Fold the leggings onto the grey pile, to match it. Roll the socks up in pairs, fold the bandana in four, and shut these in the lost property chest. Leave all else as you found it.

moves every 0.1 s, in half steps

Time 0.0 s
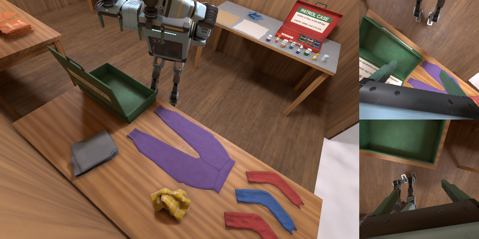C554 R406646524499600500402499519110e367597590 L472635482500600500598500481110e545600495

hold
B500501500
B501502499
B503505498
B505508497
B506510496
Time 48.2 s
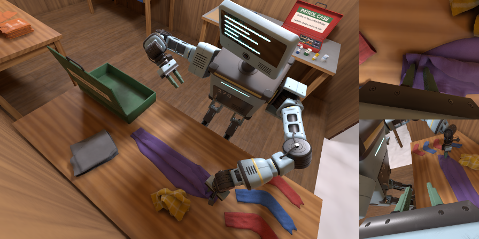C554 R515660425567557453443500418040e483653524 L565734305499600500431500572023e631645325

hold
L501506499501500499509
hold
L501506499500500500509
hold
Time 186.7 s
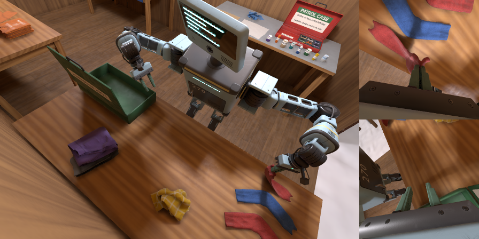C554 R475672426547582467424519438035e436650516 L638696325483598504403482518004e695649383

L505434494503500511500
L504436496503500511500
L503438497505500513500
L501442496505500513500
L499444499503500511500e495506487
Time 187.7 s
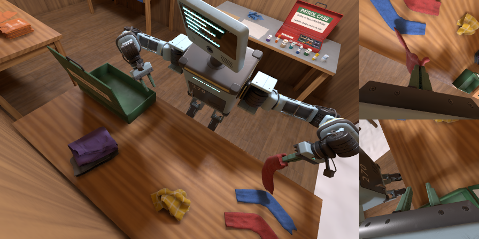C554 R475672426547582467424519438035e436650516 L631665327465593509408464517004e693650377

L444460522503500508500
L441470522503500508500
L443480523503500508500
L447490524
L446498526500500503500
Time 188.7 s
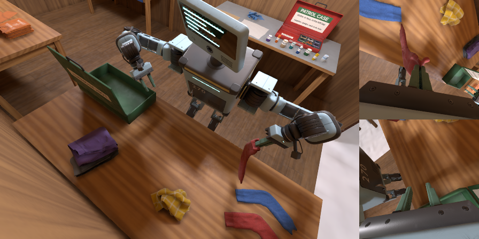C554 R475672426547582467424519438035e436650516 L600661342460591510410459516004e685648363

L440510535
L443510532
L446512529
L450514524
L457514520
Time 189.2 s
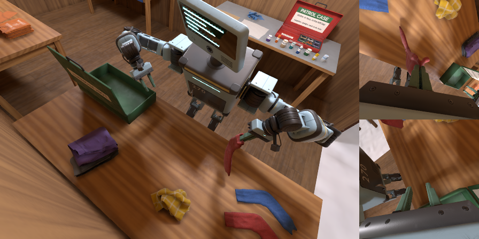C554 R475672426547582467424519438035e436650516 L586664349460591510410459516004e677648353

L473508511
L490502505
hold
hold
hold
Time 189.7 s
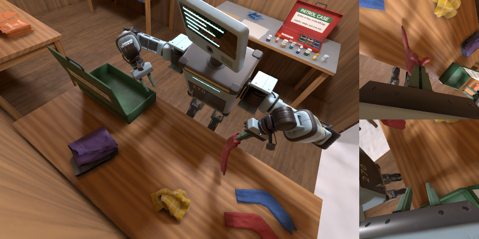C554 R475672426547582467424519438035e436650516 L583665350460591510411458516004e675648350

hold
hold
hold
hold
hold
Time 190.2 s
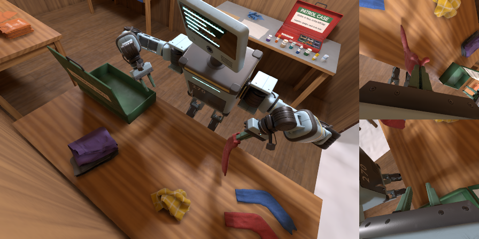C554 R475672426547582467424519438035e436650516 L583665350460591510411458516004e675648350

hold
hold
hold
hold
hold
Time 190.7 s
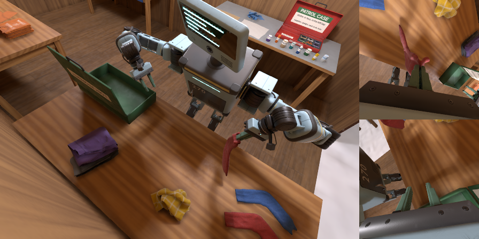C554 R475672426547582467424519438035e436650516 L583665350460591510411458516004e675648350

hold
hold
hold
hold
hold
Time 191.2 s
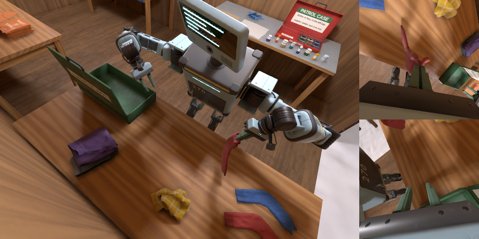C554 R475672426547582467424519438035e436650516 L583665350460591510411458516004e675648350

hold
hold
R503502494496498499505 L486512503499500499500
R507506487493496499511 L473524508497500497500
R508508486491494497500 L469538507497500494500e475500474
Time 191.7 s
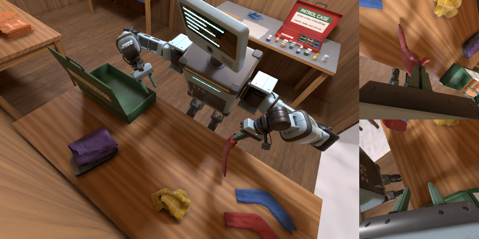C554 R476673424548581466425518436046e436650515 L580668351461592509410460517004e672649348

R508506486491494497505 L472548507498500493500e474502478
R508506486491494497500 L472552507498500493500e470506477
R508506486491494497506 L471554508498500493500e464510474
R507506487491494497500 L465554508497500492500e458510469
R505504489491494497505 L459552511497500489500
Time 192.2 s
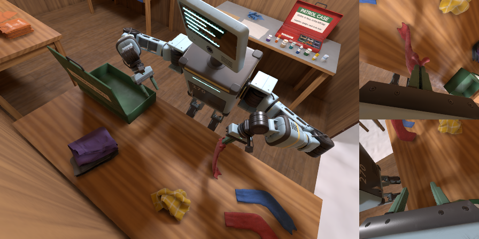C554 R478675420552577462429514431062e435651514 L571682353469595508407468517004e664650341

R505504491491494497500 L455552513497500489500
R505504491490494496506 L452554513497500489500
R505504491491494497500 L450556513497500492500
R505502491491494497505 L447554513497500492500
R505502491491494497500 L447554513497500489500
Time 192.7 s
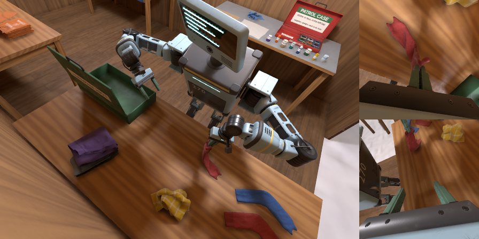C554 R479676418557572460434510426073e435652514 L558697356478597505404477518004e644656330

R504502493491494497506 L448554514497500489500
R504502493491494497500 L448552514497500489500
R504502496491494497505 L450550513495500490500
R504502496491494497500 L452550513497502492500e429520494
R503500497491494497506 L454550511498500493500e433518498
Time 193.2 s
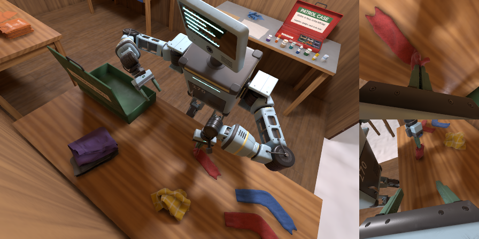C554 R480676416560567458439506421089e436653514 L544711360488599503403487519004e622663326

R503498497490494496500 L454548511498500493500
R501500499491496497500 L455546513498500493500
R500500500496498499500 L455544513497500494500
R500500500 L457544511497500494500
L457544511498500493500
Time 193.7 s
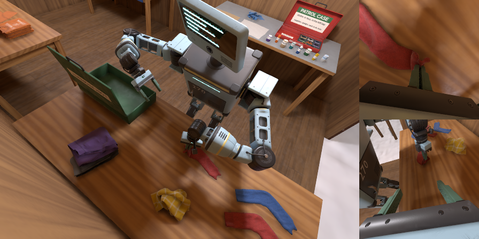C554 R481676416563564456441503419090e436653515 L532723363494600501402494519004e606669327

L457544511498500493500
L457542511497500492500
L459540511
L475524507498500496500
hold
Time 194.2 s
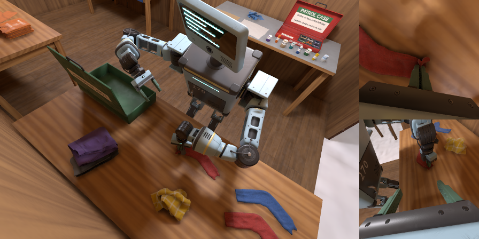C554 R481676416563564456441503419090e436653515 L522732365500600500402500519004e592674332

hold
hold
L497504500500500500510
L496510502500500500508
L496510502
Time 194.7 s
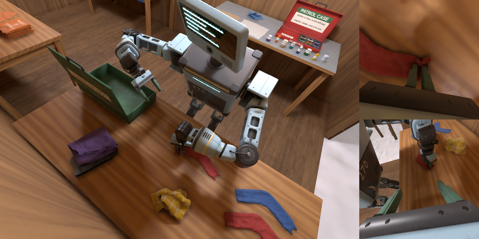C554 R481676416563564456441503419090e436653515 L522733365500600500402500519012e592674332

L494506500500500500510
L490502502
L489502503500500500517
L486500503
L487500502500500500510
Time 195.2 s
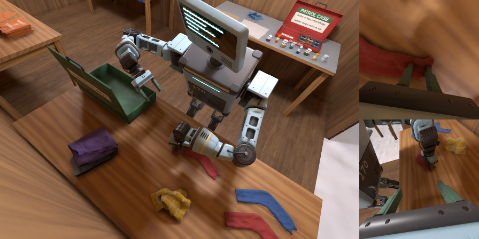C554 R481676416563564456441503420090e436653515 L519734365500600500402500519038e589675333

L490500502
L492498503
L494490500
L499482499
L500468500
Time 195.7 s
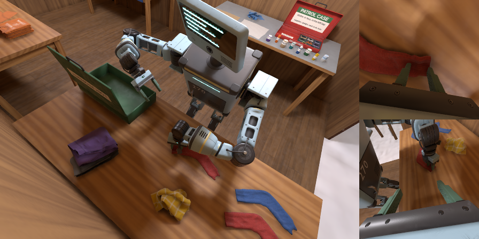C554 R481676416563564456441503419090e436653515 L518731366500600500402500519042e588674333

L500454500e498468493
L500442500
L503436497
L520440491
L536444482
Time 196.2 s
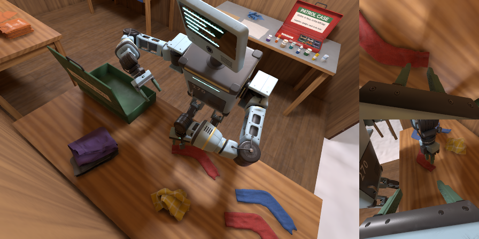C554 R481676416563564456441503419090e436653515 L521716364500600500402500519042e589666331

L546448477
L549448477
L547450479
L546448477500500500500
L546448477
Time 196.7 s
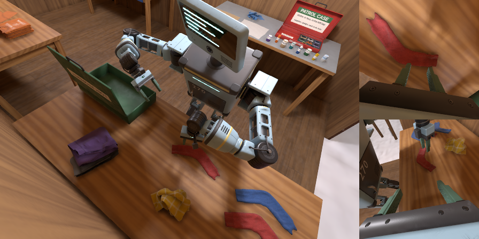C554 R481676416563564456441503419090e436653515 L533702358499600500402499519042e601659327

L547448479
L547450479
L545452479
L526470486
hold
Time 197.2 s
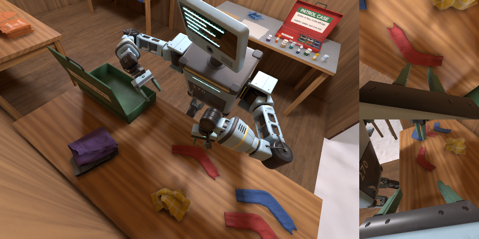C554 R481676416563564456441503420090e436653515 L543691354499600500402499519042e613653325

hold
hold
L500500500
hold
L511500483
L529500451
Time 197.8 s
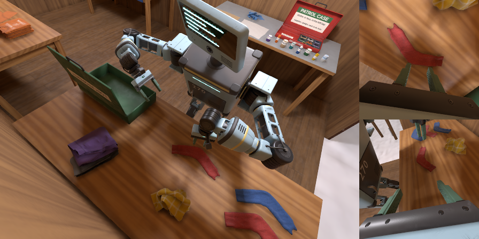C554 R481676416563564456441503419090e436653515 L544691353500600500402500519042e614653325

L546502428
L550504420
L548506422500502500500e567498508
L546508425
L544508426
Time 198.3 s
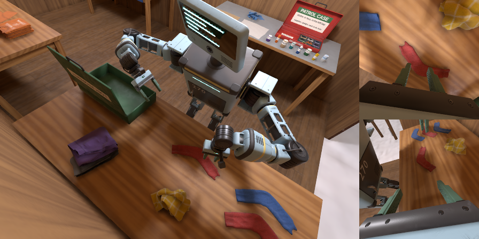C554 R481676416563564456441503420090e436653515 L556692333499600500402499520042e632653327

L543510428501500499500
L543510428
L540510428
L537510431
L537512434
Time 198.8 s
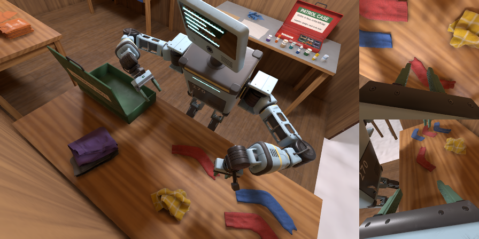C554 R481676416563564456441503420090e436653515 L568695314500600501402500520042e642655330

L537514434500502500500
L536516432
L533520435
L532524437
L530528438
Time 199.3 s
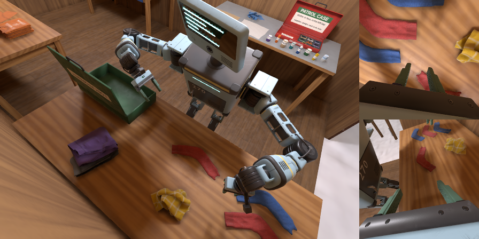C554 R481676416563564456441503420090e436653515 L577700296500600501402499521042e645656331

L530532438499502499500e500502500
L529536440
L529536440
L528540441
L526542443
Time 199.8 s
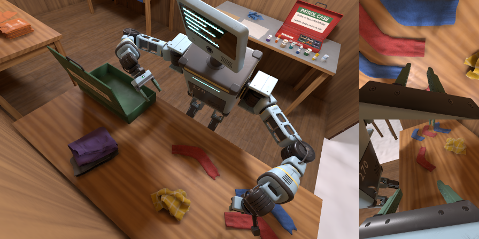C554 R481676416563564456441503420090e436653515 L585709280500600501402500522042e643658330

L518534457
L508516480
L501502496
hold
hold
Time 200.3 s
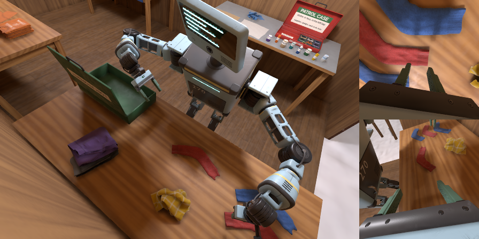C554 R481676416563564456441503419090e436653515 L588714274500600501402500522042e641660330

L499530501499502501500
L497560503499504501500
L499568501
L497556500500502500500
L499546501
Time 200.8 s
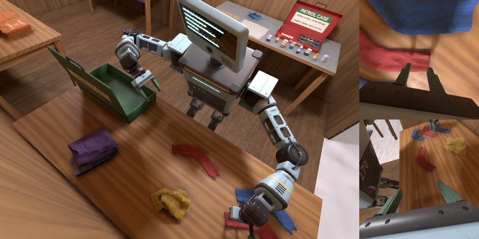C554 R481676416563564456441503420090e436653515 L587726275500600500403500524042e640665330

L501538501
L500530500
L500522500497502500500
L500512500
L500504500500500500500
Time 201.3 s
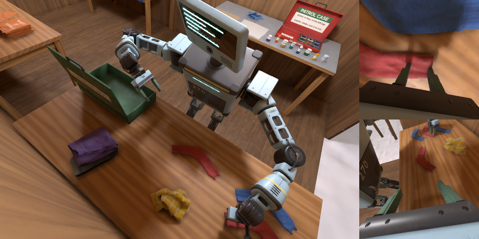C554 R481676416563564456441503419090e436653515 L587733275500600499403500525042e640667330

hold
hold
L500500500
L500502500
L500506500
L500506500
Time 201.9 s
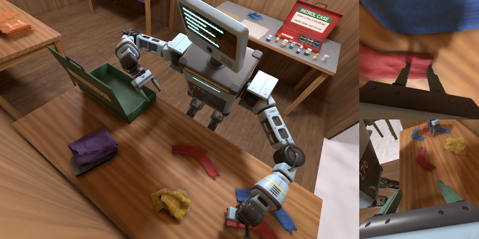C554 R481676416563564456441503419090e436653515 L587734275500600500403500524042e640668330

L500506500500500500497
L500506500500500500508
L500508500
hold
hold
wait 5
